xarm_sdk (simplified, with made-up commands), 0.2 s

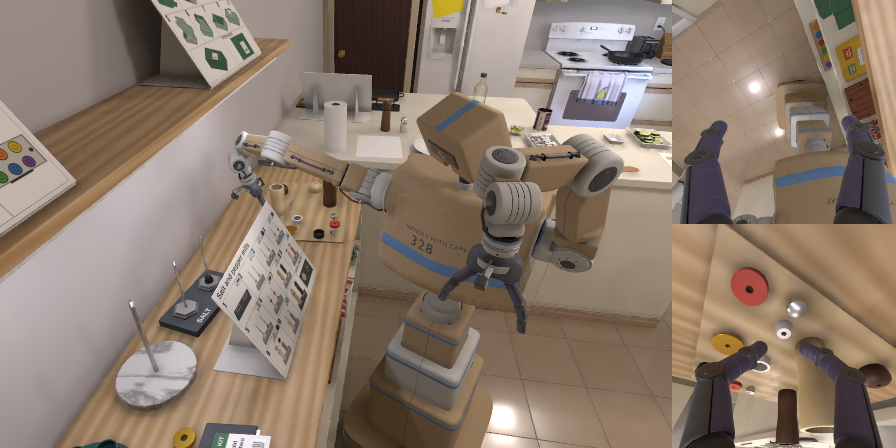R 16 -725 70, -30 18 -93, -51 -86 0, 36, tips 0 -27 146, 0 25 146. L 378 157 341, 0 0 -100, 0 -100 0, 126, tips 0 75 146, 0 -74 147. Base. Camera 984 223 902, -69 -45 -56, -55 84 1
right.set_servo_cartesian([16.3, -725.3, 69.6, -179.8, 20.8, -30.4])
right.set_gripper_position(242)
right.move_thumb(0.0, -27.0, 146.0)
right.move_index(0.0, 25.5, 146.3)
left.set_servo_cartesian([378.2, 157.0, 341.1, -179.9, 0.1, 0.0])
left.set_gripper_position(850)
left.move_thumb(0.0, 74.5, 146.0)
left.move_index(0.0, -74.1, 146.5)
base.move(0.0, 0.0, 0.0)

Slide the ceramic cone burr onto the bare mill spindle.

right.set_servo_cartesian([12.0, -722.9, 58.1, -179.9, 20.8, -30.5])
right.set_gripper_position(243)
right.move_index(0.0, 26.0, 146.3)
left.set_servo_cartesian([378.1, 157.0, 341.1, -179.9, 0.1, 0.0])
